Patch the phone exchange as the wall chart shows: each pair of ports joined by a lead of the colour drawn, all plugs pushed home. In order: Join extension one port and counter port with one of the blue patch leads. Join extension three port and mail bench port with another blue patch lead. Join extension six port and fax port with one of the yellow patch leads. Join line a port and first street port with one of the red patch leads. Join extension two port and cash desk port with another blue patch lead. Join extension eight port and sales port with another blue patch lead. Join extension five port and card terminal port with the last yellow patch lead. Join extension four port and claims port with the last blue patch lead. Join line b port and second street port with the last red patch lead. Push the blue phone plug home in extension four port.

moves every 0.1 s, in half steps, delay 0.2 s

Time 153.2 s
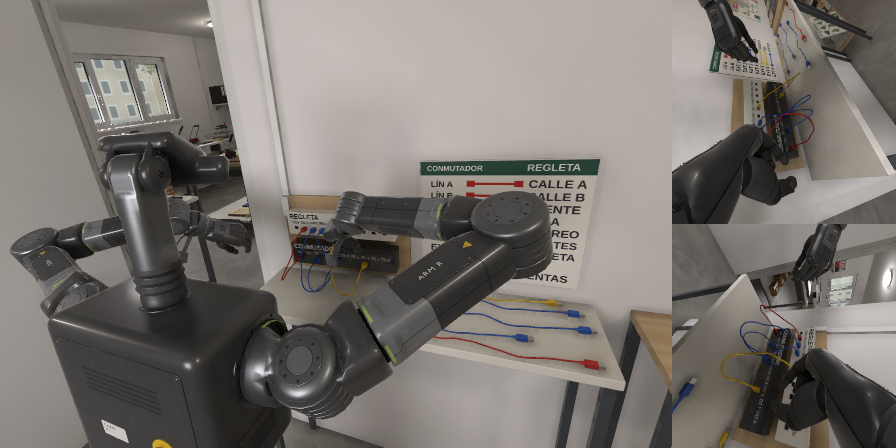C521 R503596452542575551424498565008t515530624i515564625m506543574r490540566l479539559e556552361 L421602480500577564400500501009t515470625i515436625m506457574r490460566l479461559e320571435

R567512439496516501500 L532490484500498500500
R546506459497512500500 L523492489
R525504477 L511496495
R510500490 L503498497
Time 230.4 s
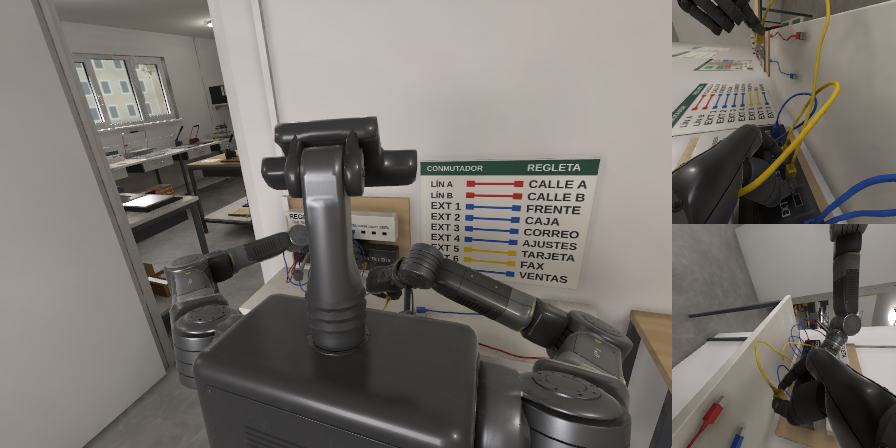C521 R521623437526577559409500540003t515534625i515560627m507543573r490541564l479539558e596611367 L502629495536566566411503545009t515471624i515436625m506456574r490459565l478461561e405592426

L495478486i499497501
L486466474l500500499
R500496497 L474454458i500501500l500500499
L458454441l500500499
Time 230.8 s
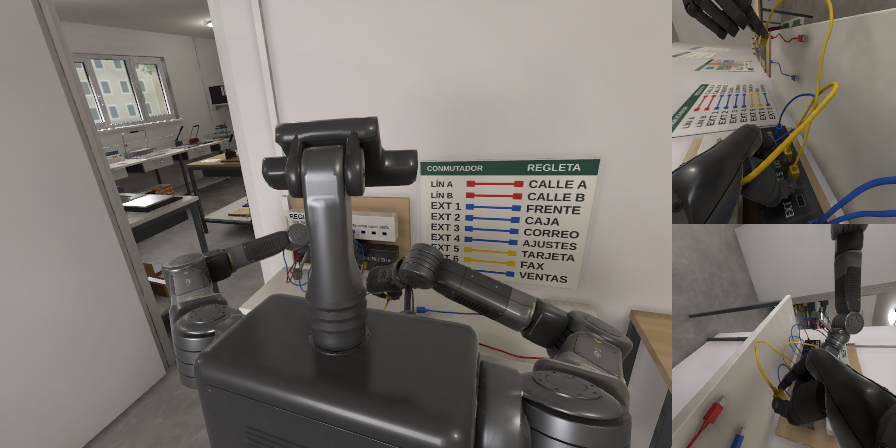C521 R522623437526577559409500540003t515534625i515560627m507543573r490541564l479539558e596611367 L502626493536566566411503546010t515470624i515434626m506456574r490459565l479461561e404591426

R497484503 L444452429499496501500i500503499l500500499
R494464514 L433456426494488503500
R491438528 L422460433491478503500i500501500
R486414541 L412466437489470505500t501500500
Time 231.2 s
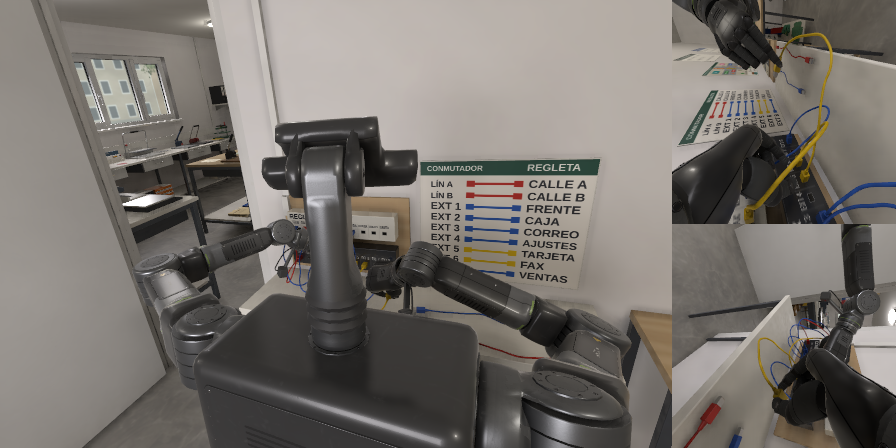C521 R521622437526577559409500540003t515534625i515560627m507543573r490541564l479539558e596611367 L492617482534566567410503543009t515470624i515436625m506456574r490459565l479461560e393587419

R483402549 L409466443487466507500
R483396552 L409466445486464508500
R489412555 L419470453487466507500
R499440559500500500500 L440478463490474507500
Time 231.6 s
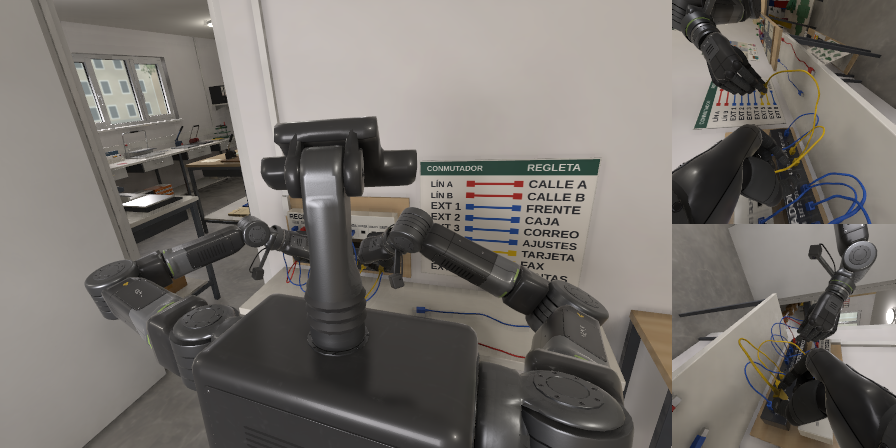C521 R518605447526577559409500540003t515534625i515560627m507543573r490541565l479539558e590601375 L473611470517572567403502523009t515470624i515436626m506456574r490459565l479461559e379583405

R511476567499500501500 L465486478493484504500
R522506573497500503500 L486494491
R528524576497500503500
R528528576497500503500
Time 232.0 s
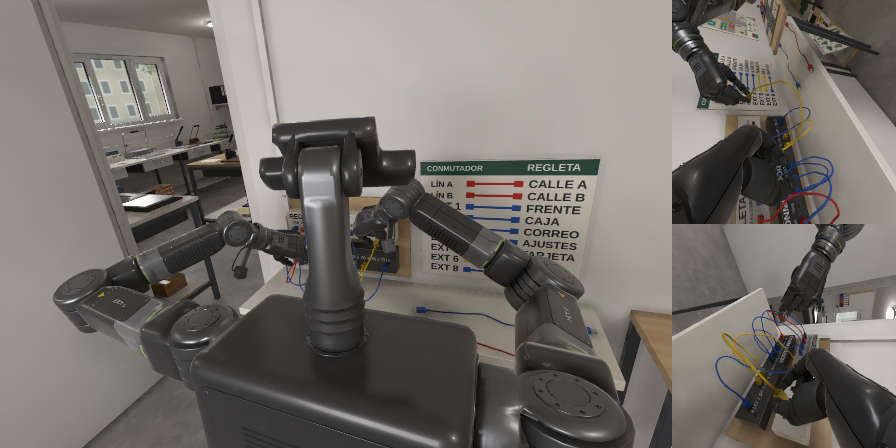C521 R518595460526578557409501541003t515534625i515560627m507543573r490541565l479539558e583591381 L461607463504577564400500507009t515470624i515436626m506456574r490459565l479461559e372582395

R524526566
R519518549499500501500
R512510530 L502496496
R505502514
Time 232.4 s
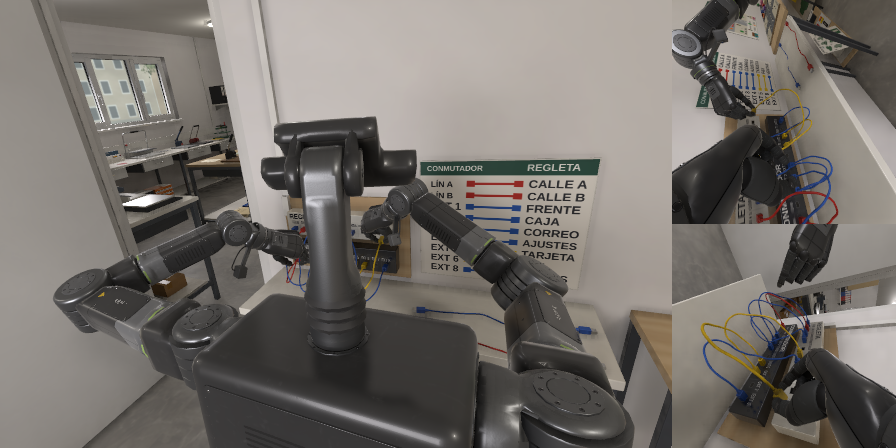C521 R523601475525580555409500541003t515534625i515560627m507543573r490541565l479539558e578591384 L461607464504577564400500507009t515470624i515436626m506456574r490459565l479461559e372582395

hold
hold
hold
hold
R500500503501500501500t500508498i501493498
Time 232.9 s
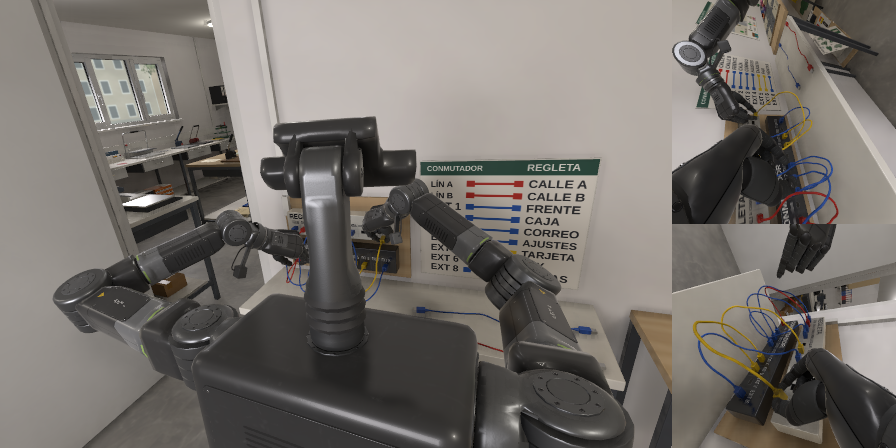C521 R524602478525580555409500541003t515534625i515560627m507543573r490541565l479539558e576591385 L461607463504577564400500507009t515470624i515436626m506456574r490459565l479461559e372582395

R500500506501500504500t501513496i502488496m500500498r500500498l500500499
R498502510503500506500t502519494i503483494m500500497r500500497l500500498
R500502511t502519493i503482493m500500497
R501502513m500500497r500500497l501501498
R501498510m500500497r500500497l501501498
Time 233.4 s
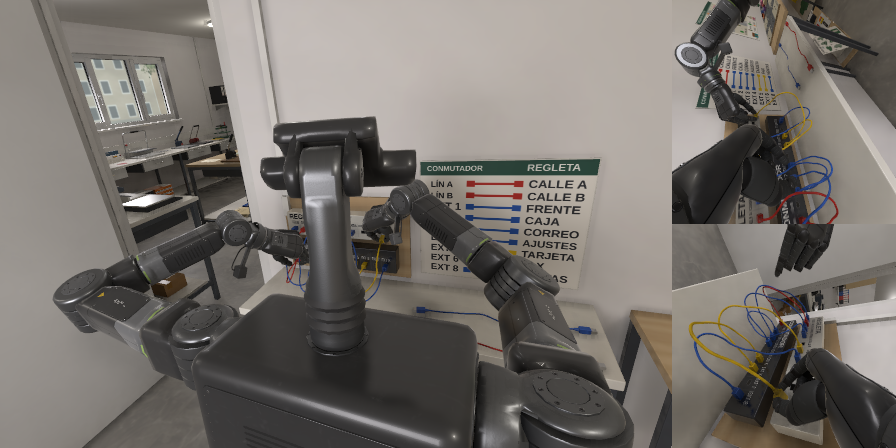C521 R524603479523580556409498541001t515535625i516559626m507544571r490541563l479539557e575592385 L461607463504577564400500507009t515470624i515436626m506456574r490459565l479461559e372582395

R503496509501498501500m500500497l501501498
R505496509503496500500m500500497r499500497l500500498
R510494507504494499500t501521492i504479492m500500497l500500498
R513492505506494497500t500524490i504476490m500500497r500501498l500500498
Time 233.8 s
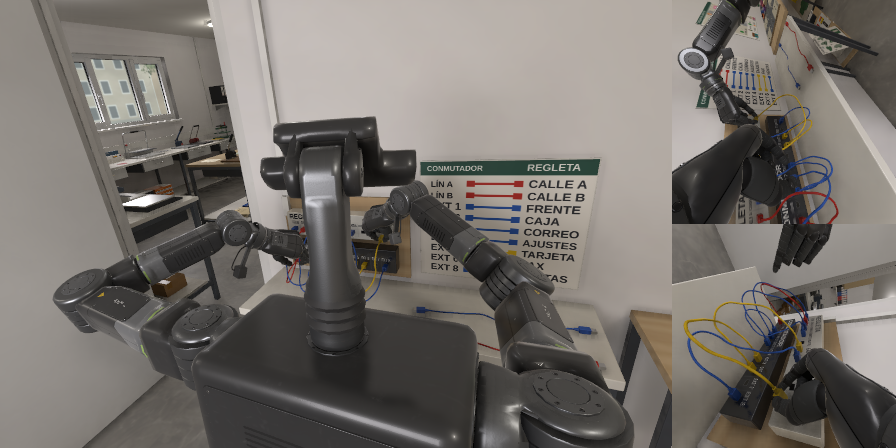C521 R524603482522580556408497540001t516536624i516559626m507544567r491541560l479540554e573591385 L461607463504577564400500507009t515470624i515436626m506456574r490459565l479461559e372582395

R514492506506494497500t500527488i505472487m500501498l500501498
R513494505506494497500t499530486i503469484m500501498r500501499
Rt500533484i503466482r499501499
Rt501534483i506465481
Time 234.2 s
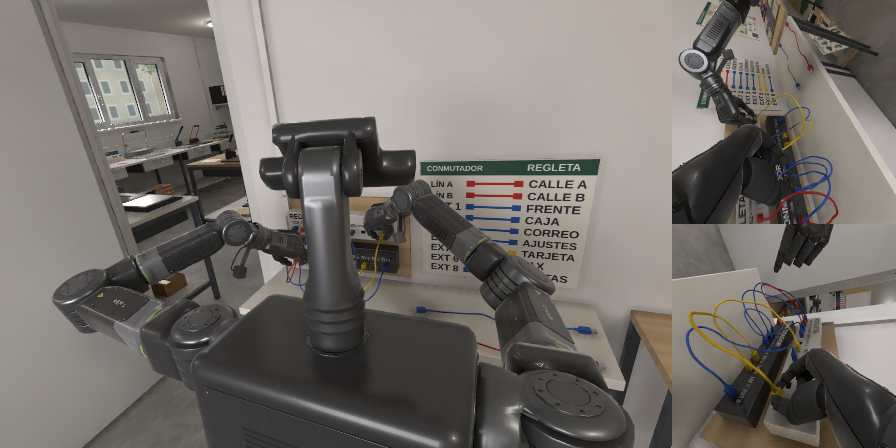C521 R525602483520578559407497536000t519536624i519559626m507544564r490541557l479541552e574591385 L461607463504577564400500507009t515470624i515436626m506456574r490459565l479461559e372582395

Rr500501499
Rr500501499
hold
R508498503503502500500
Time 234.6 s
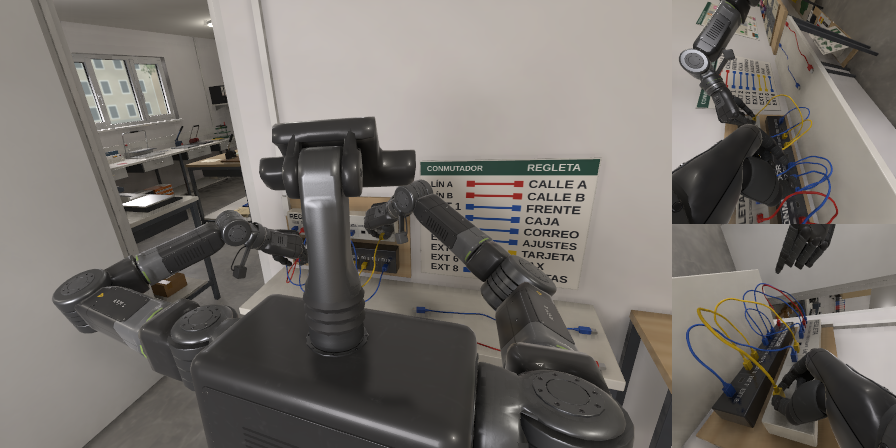C521 R525601483520577561406497534000t518537624i516559626m507545563r490542556l478541551e574592385 L461607463504577564400500507009t515470624i515436626m506456574r490459565l479461559e372582395

R511498506507502499500
R512500510510500496500
R515502513511500495500
R518502516511502495500
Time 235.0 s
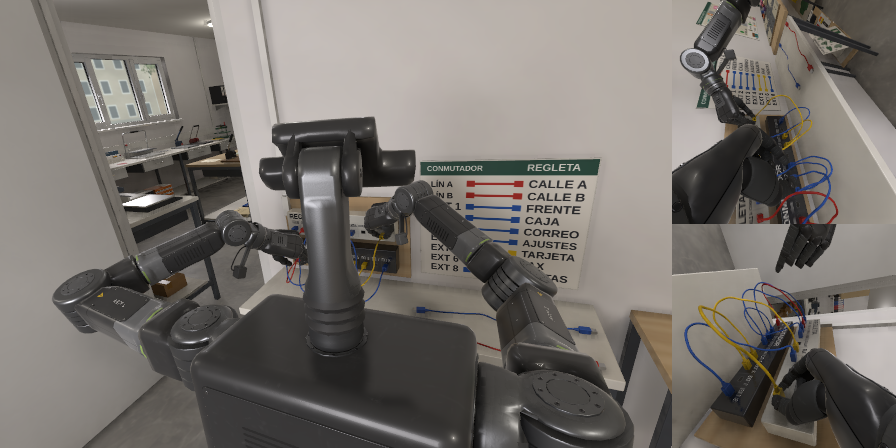C521 R525601483520576562406497534000t518537624i516559626m507545563r490543556l478541551e574592385 L461607463504577564400500507009t515470624i515436626m506456574r490459565l479461559e372582395

R521502519509502497500
R522502520t498533483
R519504517
Rt500533484i507464481
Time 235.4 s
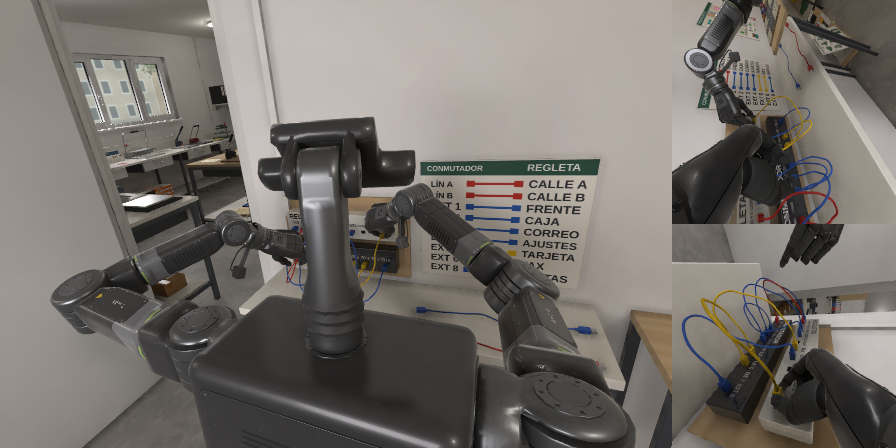C521 R526601485521571567406497534000t519537624i516559626m507545563r490543556l478541551e575593385 L461607463504577564400500507009t515470624i515436626m506456574r490459565l479461559e372582395

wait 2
R511504509t500518493i503481492
R506504503t499500500i499500500
R501502499t499499500i499501500
R497502494501502499500t499498500i499501500
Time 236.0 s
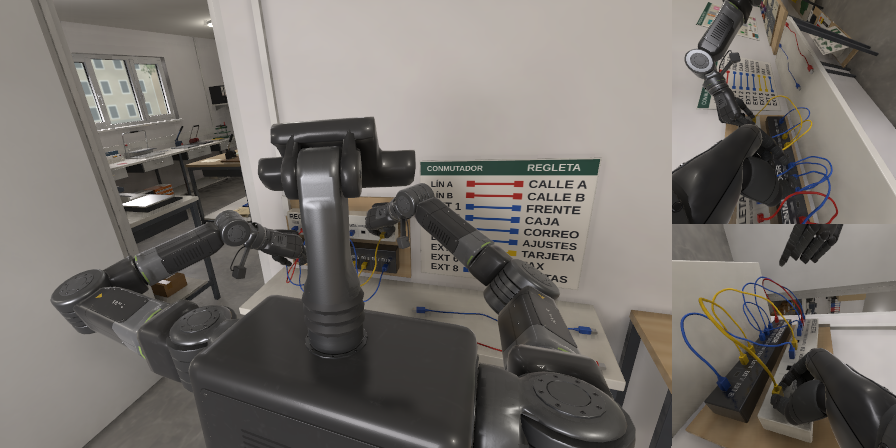C521 R526601485521571567406497533000t520537624i516559626m507545563r490543556l478541551e575593385 L461607463504577564400500507009t515470624i515436626m506456574r490459565l479461559e372582395

R496500493t500498500i500501500
Rt500498500i500502500
Rt499496499i500503499m500499504r500500503l500500502
Rt497496500r500499504l500499503
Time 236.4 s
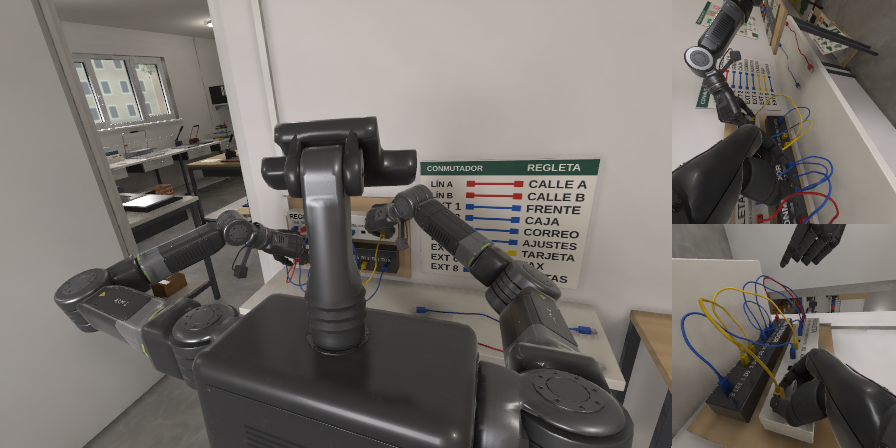C521 R526602485522571567406497535005t519534624i515562626m507545563r490543556l478541551e576594384 L462607464504577564400500507009t515470624i515436626m506456574r490459565l479461559e372582395

Ri500501499m499499508r500498507l501498506
Rt498499501
Rt499500500r500501504l500500503
R500494494t499498500i500502500m500500502r500500502l500500502 Lt500503500i500497500
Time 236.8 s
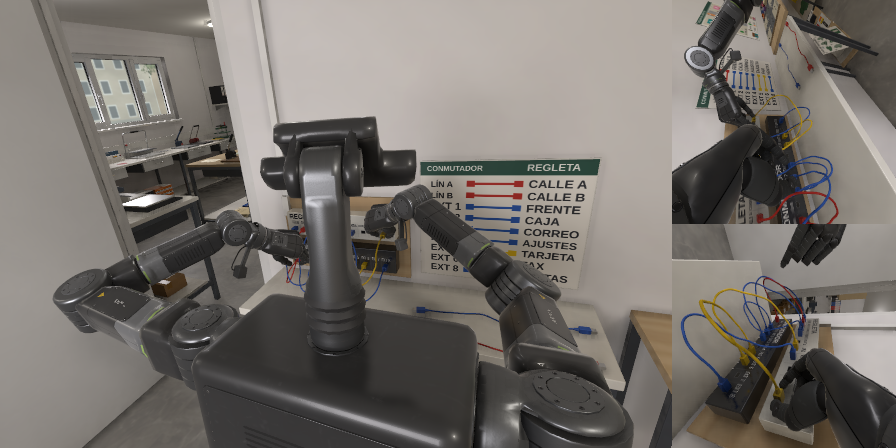C521 R525602484523571567406497535009t517530624i515564625m507544567r490541560l478540554e576594384 L461607463504577564400500507009t515470624i515436626m506456574r490459565l479461559e372582395

R499490493m500500502r500500502l500500502
R497482489m500500502
R496474479m500500502
R493464460r500499501
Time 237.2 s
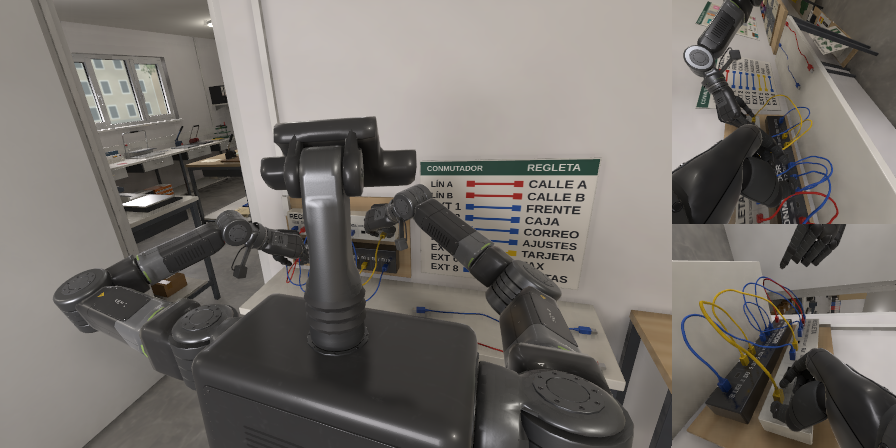C521 R525601484523571567406497535011t516529624i516565625m506543571r490541564l478540558e576594384 L461607463504577564400500507011t515471624i515435626m506456574r490459565l479461559e372582395

R489458442e527484491
R495462425500504500500 L509498495500498500500
R508472410499510501500 L520498489500496500500
R529492403496516501500 L537498484500494500500
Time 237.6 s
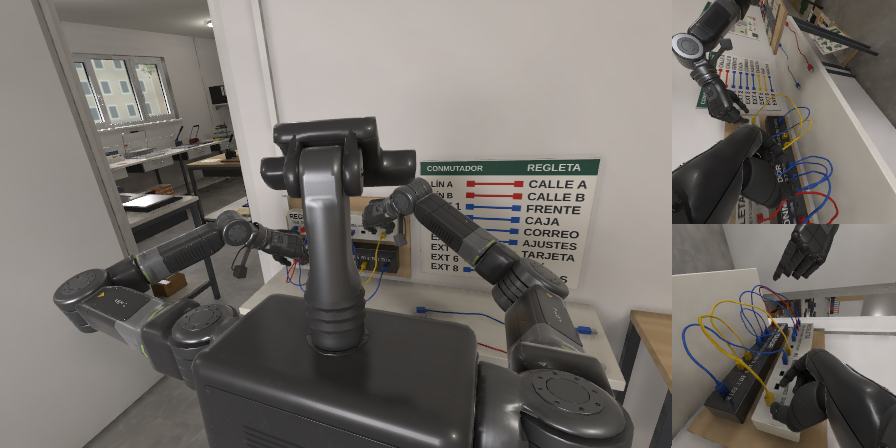C521 R524596479523570567406497535013t515527624i516567625m506543574r490540566l478540559e579592383 L461607463504577564400500507013t515473624i515434626m506456574r490459565l479461559e372582395

R552510401496526501500 L554500479500490500500
R570528403494534503500 L569502473500488500500e531488550
R582536400494538503500 L579504469501486501500e547488561
R587542400493540501500 L580502468501484501500e555486566
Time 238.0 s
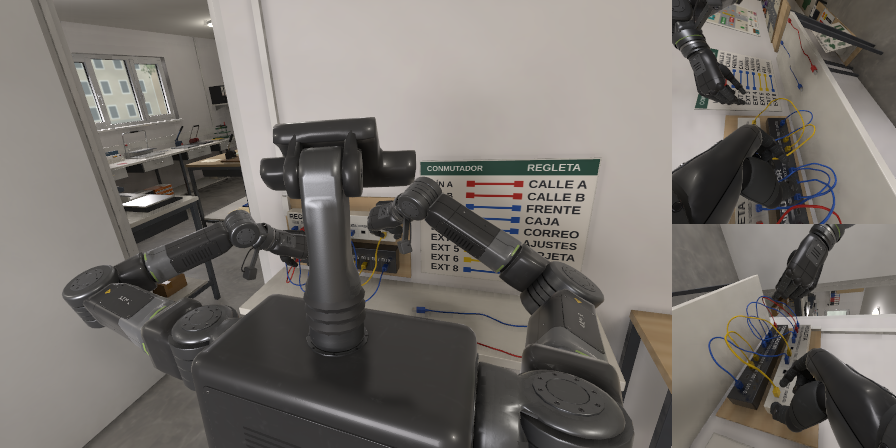C521 R528593458529571564411497545013t515527624i516567625m506543574r490540566l478540559e591593377 L468607461502577564400500503013t515473624i515434626m506456574r490459565l479461559e375582399

R589542402493542501500 L581504467500484500500
R589542405493542501500 L580502468501484499500
R590542406494540503500 L581504469500484500500
R598540418494540503500 L586506474499480499500
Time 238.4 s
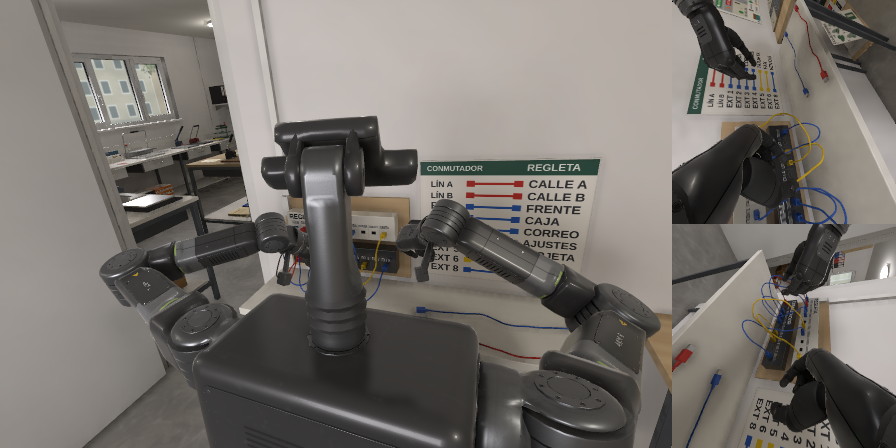C521 R544600441542574553423497564013t515527624i516567625m506543574r490540566l478540559e604599364 L481608456495577564400499494013t515473624i515434626m506456574r490459565l479461559e386579413

R606538435493540504500 L585510480499476499500
R617536455494538506500 L588518488497470497500
R626534476497536506500 L592524495496464496500e634498554
R632532491498534507500 L593526502496460496500
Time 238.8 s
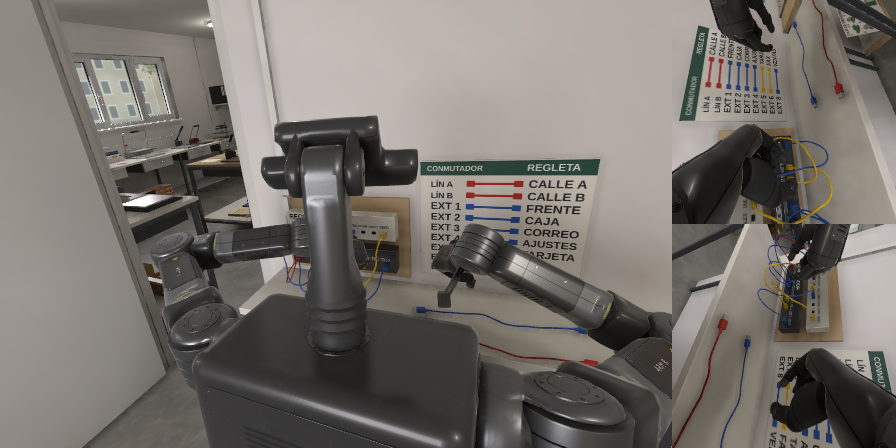C521 R565609421554577535447498585013t515527624i516567625m506543574r490540566l478540559e614603349 L500610450486577562402500479013t515473624i515434626m506456574r490459565l479461559e406578427

R634530499498534507500 L593528505496458496500
R636528501500534506500 L592530504494458494500
R634528502500534506500e516494444 L592530504494458494500
R632530502500534506500e512492455 L589530506494458494500
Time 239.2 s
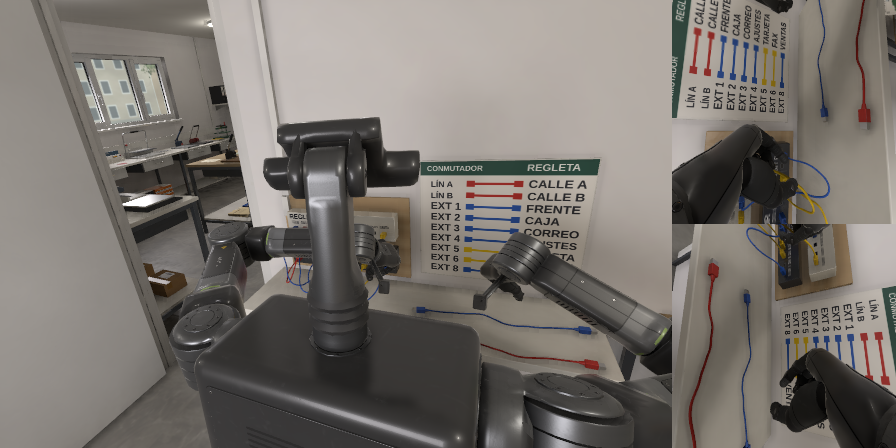C521 R592616418556580520469498595013t515527624i516567625m506543574r490540566l478540559e621605332 L518616450472580554412501453013t515473624i515434626m506456574r490459565l479461559e434579436

R627532503500534506500 L586530509496456496500
R614538504500538506500 L576538510496454496500
R590544508498542507500 L563546511496450496500
R558552511500546506500 L541554514496448496500e590530464
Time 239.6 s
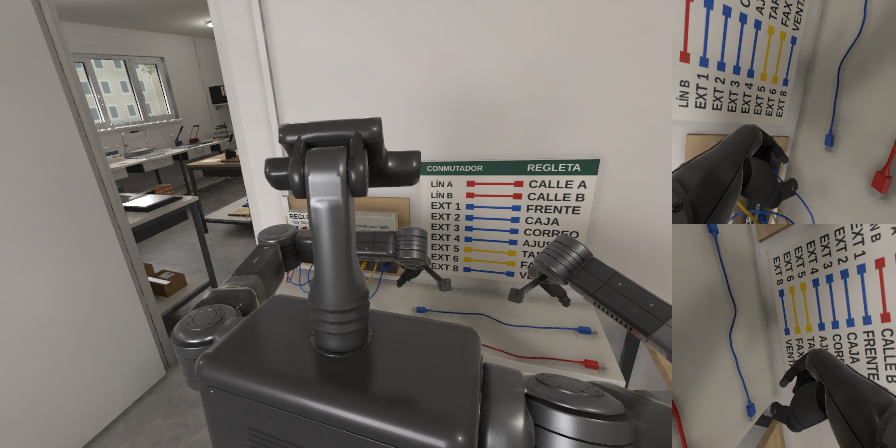C521 R620623418556583506493498600013t515527624i516567625m506543574r490540566l478540559e624604322 L537623451461583540430501428013t515473624i515434626m506456574r490459565l479461559e462583435

R531556515498546504500 L522556515496448496500e572530465
R511548512499538501500 L508548514497456497500e552526470
R500534508499528501500 L503534509499468496500
R496518504500516500500 L498518504500482497500
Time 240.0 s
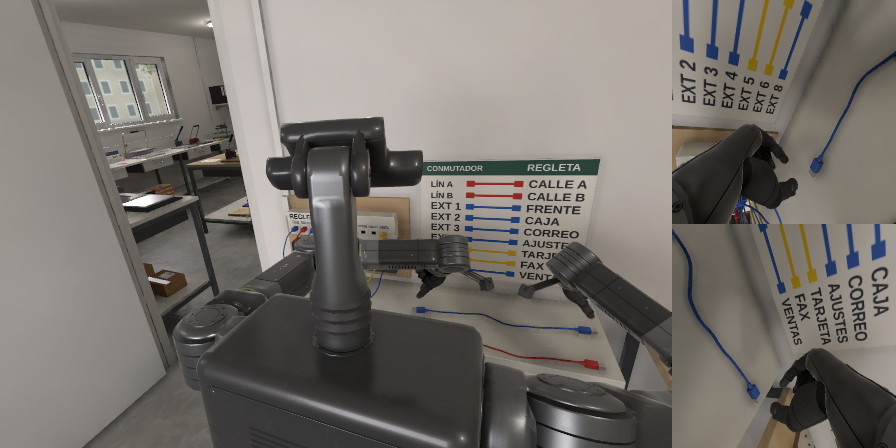C521 R634634419551585488524499597013t515527624i516567625m506543574r490540566l478540559e621608327 L547633453451585521460500408013t515473624i515434626m506456574r490459565l479461559e481589428

hold
L497500500
L497498500500500500500
R497498500500500500500
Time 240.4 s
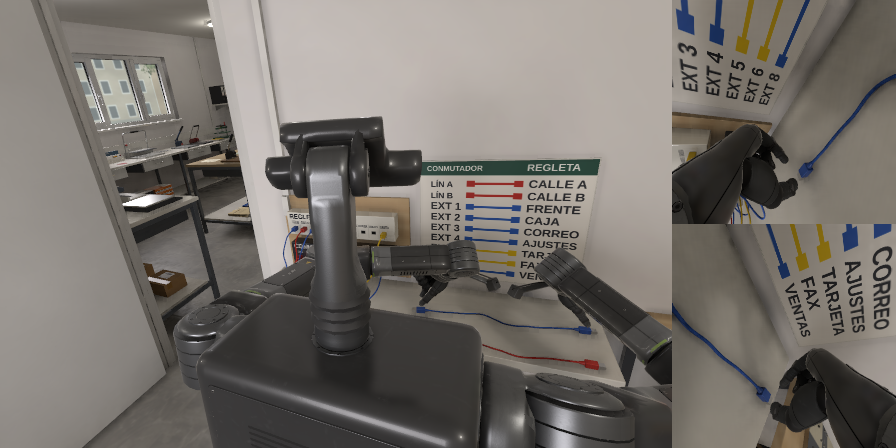C521 R635639420548586481537500593013t515527624i516567625m506543574r490540566l478540559e619611331 L547639454450586512475500403013t515473624i515434626m506456574r490459565l479461559e485592425

L499498499
L499500499
R497504500 L499508499500498500500
R497516500 L499518499500494500500
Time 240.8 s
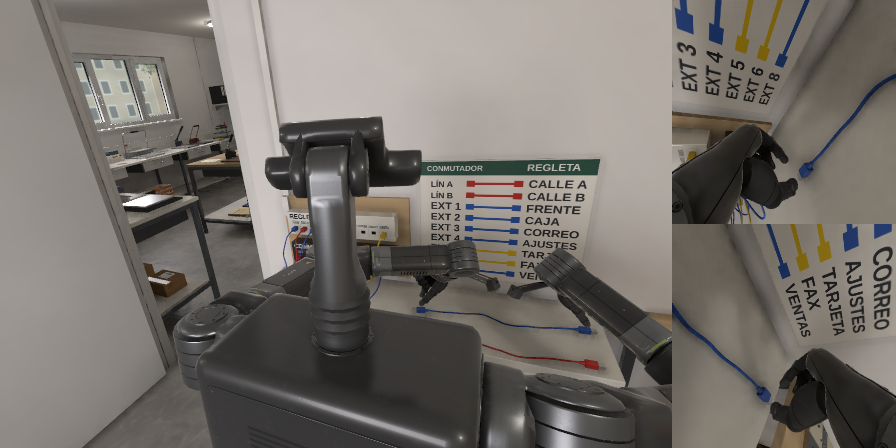C521 R635639420548586481537500593013t515527624i516567625m506543574r490540566l478540559e619611331 L547639454450586512475499403013t515473624i515434626m506456574r490459565l479461559e486592425

R497532500 L500530500501492499500
R499538501500498500500 L500538500501492499500
R496534501 L499536499
R497522500 L497524500
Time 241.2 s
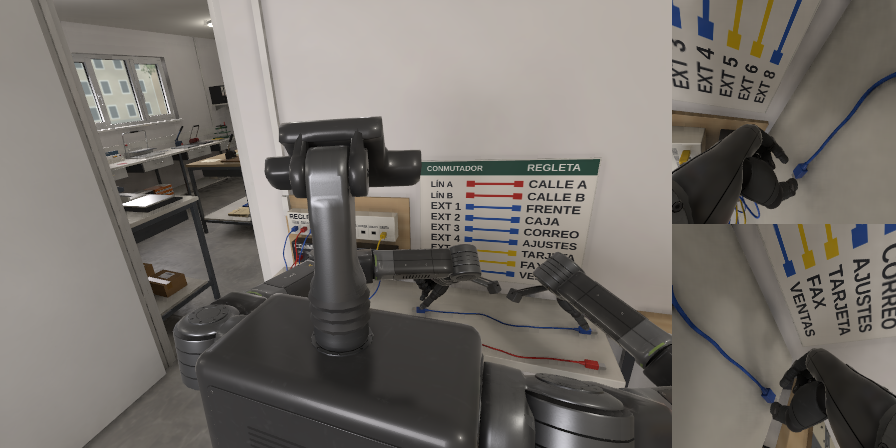C521 R635642420548586481537500593013t515527624i516567625m506543574r490540566l478540559e619613331 L548642454450586511478499402013t515473624i515434626m506456574r490459565l479461559e487594423

R496510498 L497510500
hold
Rt501499500
hold
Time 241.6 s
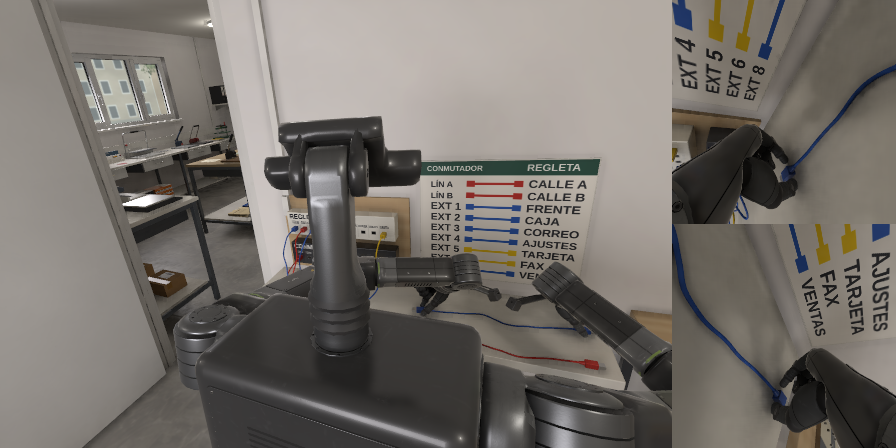C521 R635647421548586482536499593012t514527624i515566625m506543574r490540566l478540559e618614330 L548647454450586510481500402013t515473624i515434625m506456574r490459565l479461559e488597422

Rt502498500
Rt501504500i500495500 L496506498t500495500i500505500
Ri501491500
Ri500495500 Lt501494500i501506500
Rt501504500i501493499 L496506498t501495500i501507500
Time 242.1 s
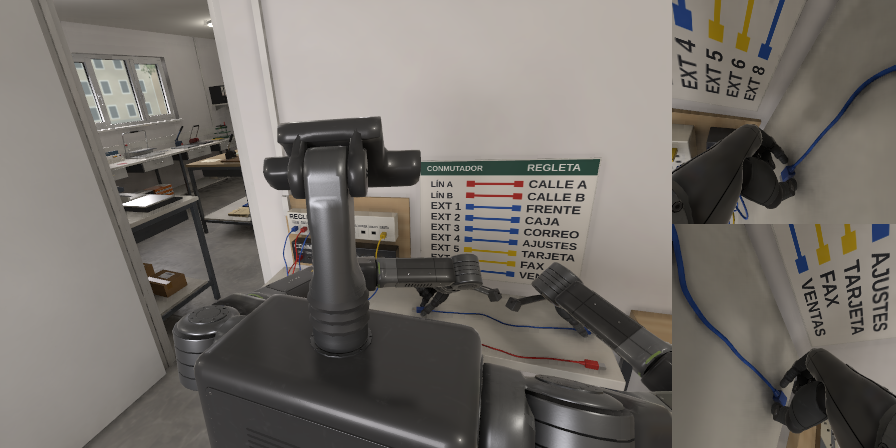C521 R635647421548586482536499593012t514528624i515566625m506543574r490540566l478540559e618615331 L548647454450586511481501402011t514471624i515434626m506456574r490459565l479461559e488597422

Rt501503500i501493499 Li501507499
Rt501503500 Lt501499500i501505499
R496500496t501504500 L496500496t501485495i503520493m500500499r500500499l500500499
R496492496t501507498i502489497 L499490496t503478492i505526490m500500497r500500497l500500497
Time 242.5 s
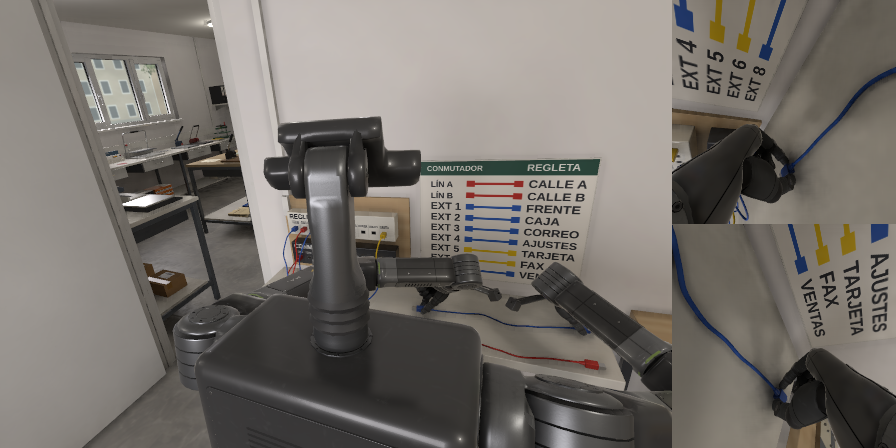C521 R635647421549586482536499593006t515532624i515563626m506543574r490540566l478540559e618615331 L548647455450586511481501402004t515466624i515437626m506456574r490459565l479461559e488597422

R494474497t502520493i504477491m500500497r500500497l501500498 L499472496t503477490i505526489l501500497
R492450497t502522491i504476490 L499448493t502479492i504521492m500500497r500500497
R485430493500498500500t501514495i502486495m500500497r500500497l501500497 L495432489500502500500t501488496i502512496m500500497r500500497l501499497e498460507
R478420488500496500500t501510497i500490497m500500497r500500497 L489422486500506500500t501491498i502510497m500500497e490446512
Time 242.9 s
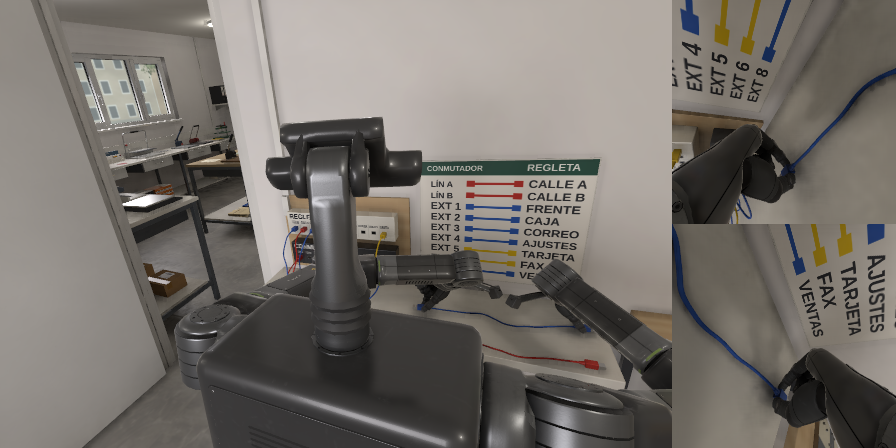C521 R634645421548586481536500593001t515535624i516559625m506543572r490540565l479540558e618614331 L548644454450586510481500402001t515465624i516441625m506456571r490459563l479461557e488596422

R462424486499486499500t503509497m500500497r500500497l500500498 L476424484501516501500t501492498i500509497m500500497r500500497e470448523
R441434487500474497500t504509497m500500497r500500497l500500498 L461436482503532503500m500500497r499500497l500500498
R414450491500462494500i502489496m500500497r500500497l500500498 L444452482504548504500m500500497l500500498
R393464492502450493500t501508498i501491497m500500497l500501498e507488487 L428464483506562506500t502490497m500500497r500499498l500500498
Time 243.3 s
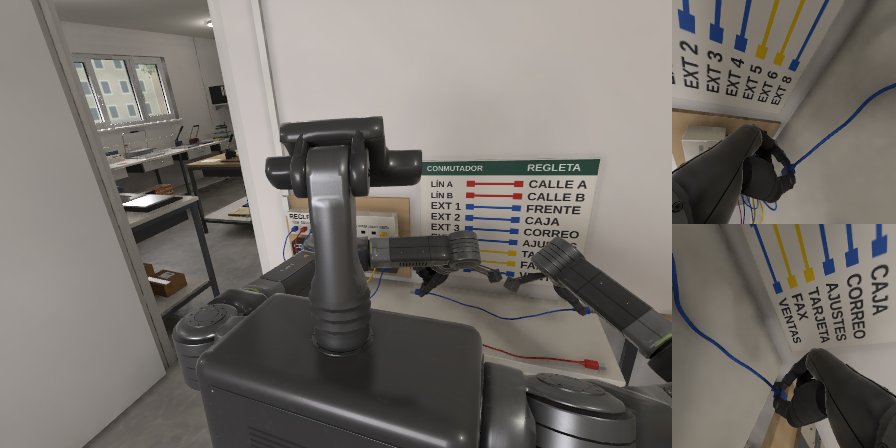C521 R630632419549586484532500595002t514535624i516560626m506543569r490540561l479540556e620609331 L547631452450586513475501403002t515465624i516441626m506456568r491459560l479460554e485587425

R380474493502442490500t501510497i502490496m500500497r500501497l500501498 L418474481506572506500t501489496i501510496m500500497r500499498l500499498
R377476493502438490500t501513496i502487496m500500497l500501498 L414478482506576506500t502488496i502511496
R377478493502440493500t501516494i502485494m500501498l500501498 L416478484506576506500t502487496i502513496m500499498r499499499e344480516
R378480494502440493500t502520493i503481493r500501499 L416478484506576506500t502483494i503518494r500498499l500499500e334482500
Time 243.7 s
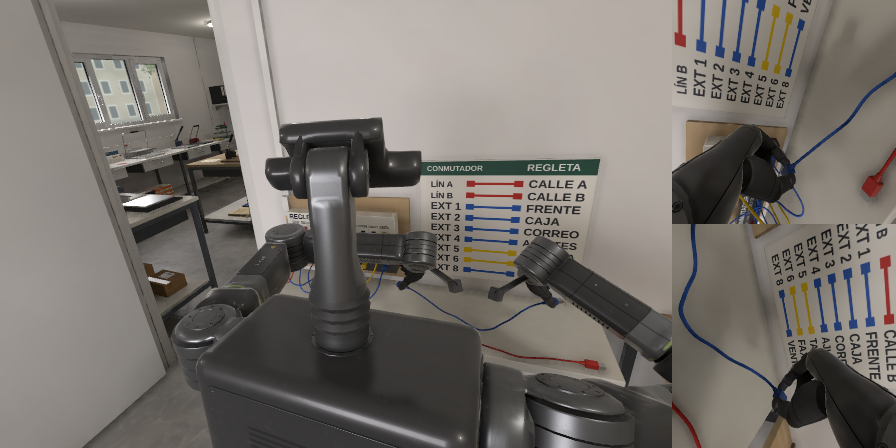C521 R607623418557582505494498600002t516534624i516559625m506543565r490540558l479541553e621607329 L532623449460583540433503426002t515465624i516440625m506456564r490459557l479459552e463582434

R377480496502438493500t502521492i504480491m500501499l500501499 L414478485506576506500t502479492i503521492e326486483
R377480496502438493500t502521492i504479491r499502499 L413482486506574506500t502480492e323496464
R380482501502444493500 L417484497507568504500t502482494i503519493e333500446
R381488511500450494500 L421488509506560503500t502483494i503518493
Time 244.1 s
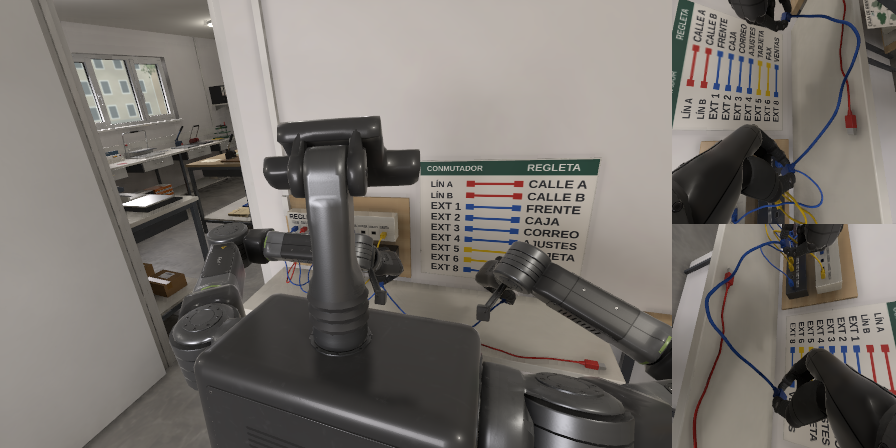C521 R583619418554579530453498588002t516535624i517559625m506545563r490541557l478542551e621607331 L516619446483579559405502470002t516464624i516441626m506455563r490457556l478458551e430578435

R386498523500460497500t503518494i501483493 L427494525504548502500t502484495i503517494
R387508533500468500500t502511497i499489496 L431502538503536500500t502485495i503516494
R391510540500474500500t502508497i499492497 L437504547501528499500t501487496i502515495
R389512542500476500500 L436508552500524500500i502514495
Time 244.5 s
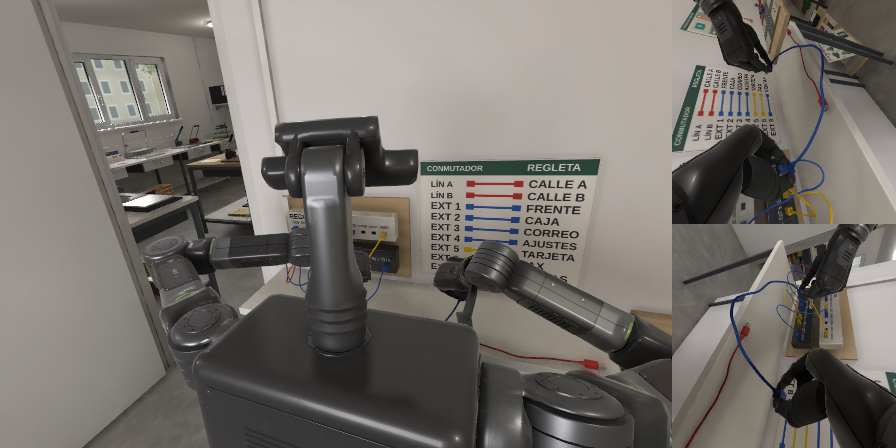C521 R558617422544577547427500568002t515535624i518559626m506545563r490542556l478542551e616608342 L501617449506576565400500509002t516465624i516441626m506455563r490457556l478458551e399579423

R390512544501476501500t502510497i501491497 L438506554501524499500t501488496i502513496
R389514542501476501500 L436506552503522500500t501490497i502510497
R396512541501478501500t502514495i502486495 L441506551503522500500i502511497
R403512537501480501500t502517494i503483494 L451508553503520500500t500494498i501508497
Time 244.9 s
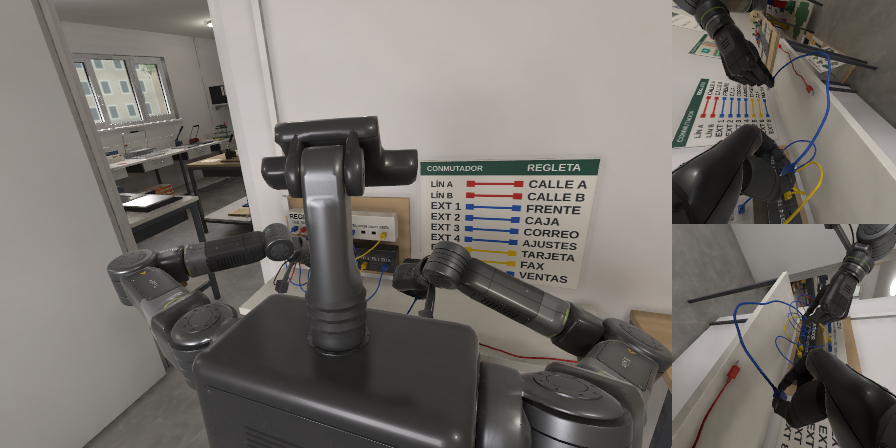C521 R535620431535577553416501554003t516535624i516559625m506545563r490543556l478542551e604611359 L488618460517576563403500526002t516465624i516440626m506455563r490457556l478458551e386580412

R421508531501482501500t502519493i503481493 L467512556503518500500t500496499i500506498m500500502r499500501l500500501
R443506521501488501500t502521492i504478491 L490518559503514500500m500501503r500501502l501501502
R467502512501492501500t502523491i504476490 L511524564t501494498m500501503r500501503e534504536
Rt501516495i503484494 L528526567t501492498i501507498e546504545
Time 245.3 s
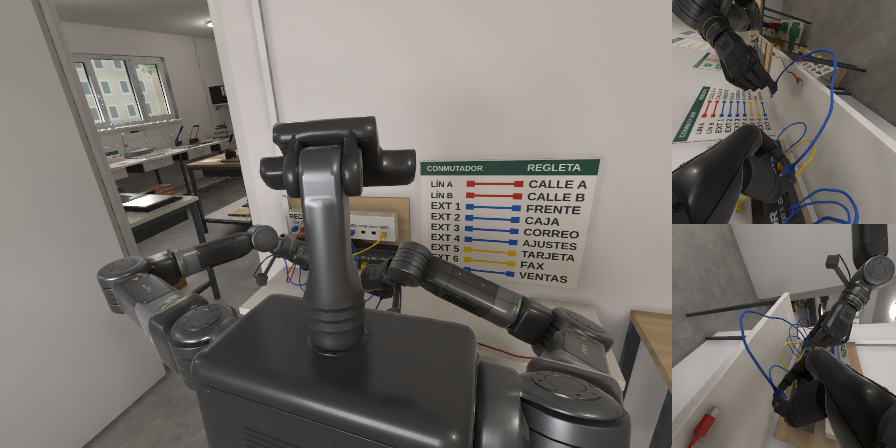C521 R516623439528577558410500543002t516535624i516559625m506545563r490543556l478542551e592612370 L479621471526575561408500538003t515466624i516440626m506455563r490457556l478458552e382582409

Rt501509497i501490496r500501499 L537526567t500493498i501509498r499500500e555508549
Ri499491496 L538526560t500492498i502510497m500499499l500500499e554512545
R500498497t501508497i500491497 L533522552r500499498l500499499e550512538
Rt501509497 L522514537i501509497e536510526
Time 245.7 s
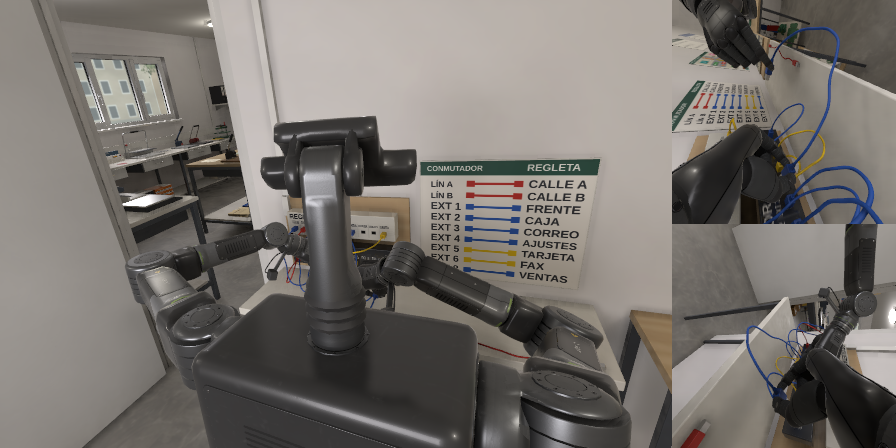C521 R513623441526577559409500541002t516535624i517559625m506545563r490543556l478542551e589612372 L485627485527575561409500541002t516465624i515440626m506456566r490458558l479459553e391584417

Rt501511496i501488496 L515504522t500493498i501508498
Rt501512497i502487496 L508502509
Li501507498m500500501r500501501l500501501
hold
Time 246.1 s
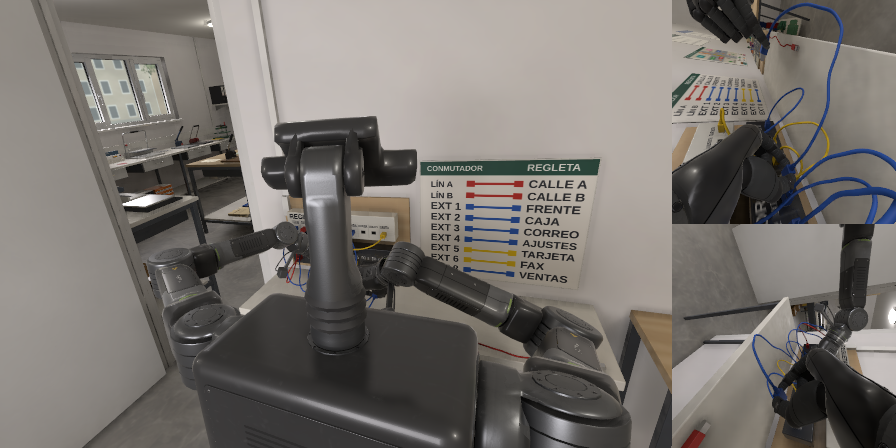C521 R513623441526577559409500541002t516535623i516560625m506545563r490543555l478542551e589612372 L489630493527575561409500540003t515466624i516441626m506455565r490457557l478458552e399585423

Lt500494499m500501502r500501502
Rt501510496i502489496 Li501506498l501500501
Rt501509497i502490497 Lt500495499m500501502
Rt500508497 Lt500494498r500500501l501500501
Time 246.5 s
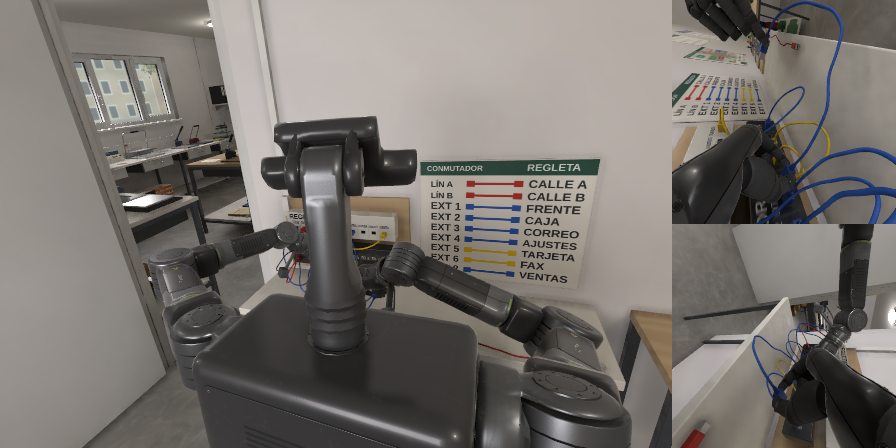C521 R513623440526577559409500541002t516535624i516560626m506545563r490543555l478542551e589612372 L489630493527574561409500540003t515466624i516441626m506456566r490458558l478459553e399586423

Lt500492498i501508498r500500501l500501501
Rt500509497 L506498500499500499500t501487496i502513496
L510498502494500497500t502483494i503518493m500499498r500499499l500500499
L514500503494498497500t502483494r499499498l500499498
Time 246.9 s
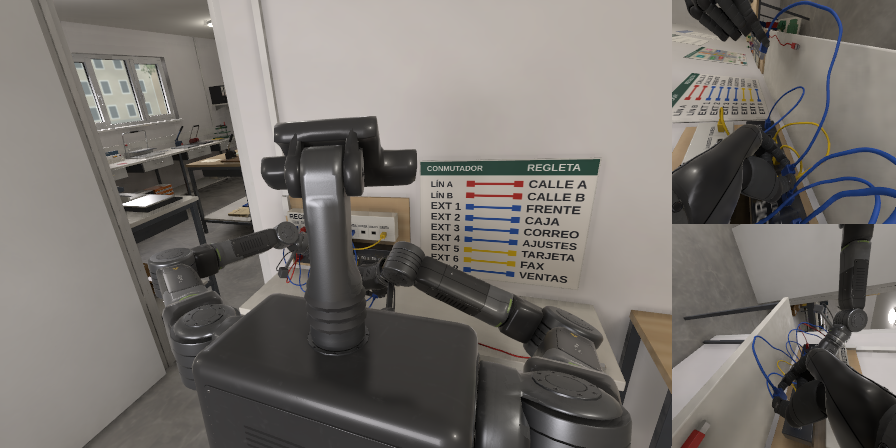C521 R513623441526577559409500541002t516535624i516560626m506545563r490543555l478542551e589612372 L489630493527574561408500540002t515466625i516441626m506457567r490459560l479460554e399586423

L515500505496498498500i503518493m500500497r499499497
L514500506m500499497l500499498
L511498509499500499500r500499498
L510498507
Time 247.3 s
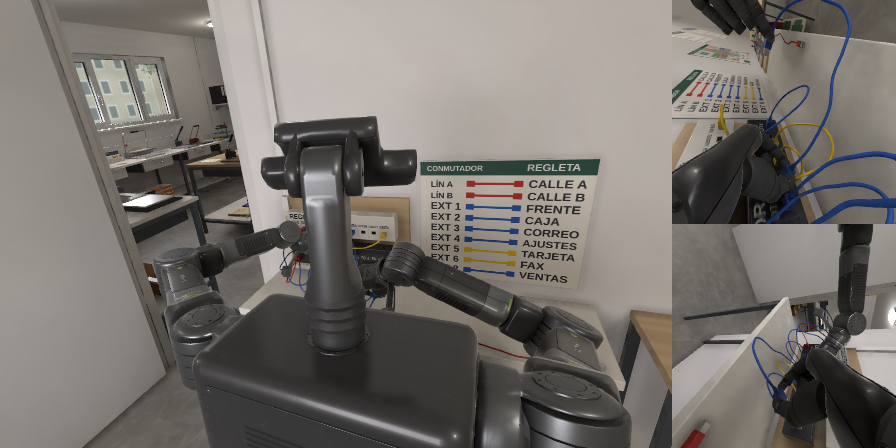C521 R513623441526577559409500541002t516535624i516560626m506545563r490543555l478542551e589612372 L492630494528576559408503539002t515465624i516442626m506456565r490458558l478459552e401586425

L507498507501502499500
L504494507504506499500t501481493i503519492
L501490510506508497500t501478492i504522491
L501490513507506496500t502475490i505526489
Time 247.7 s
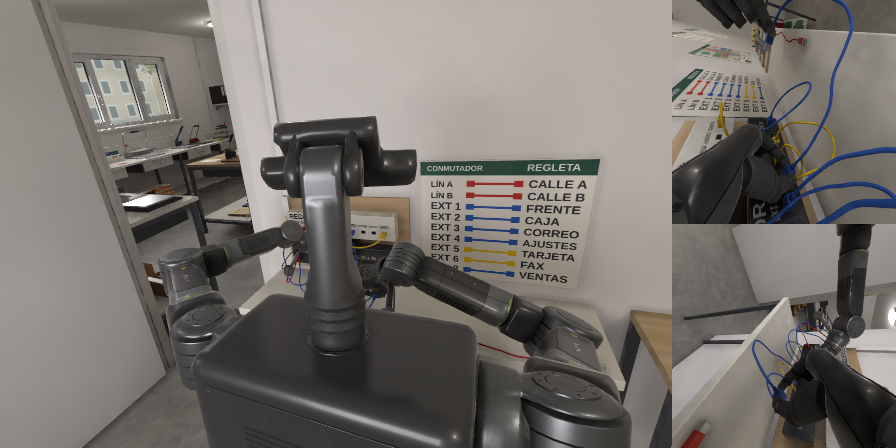C521 R513623440526577559409500541002t516535624i516560626m506545563r490543555l478542551e589612372 L493631496529576559409504540002t516465624i516442626m506455563r490457556l478459551e403587426

L501490513506506497500t502472487i506529486
L501492510t502469486i506532484
Lt503466483i507535481
hold
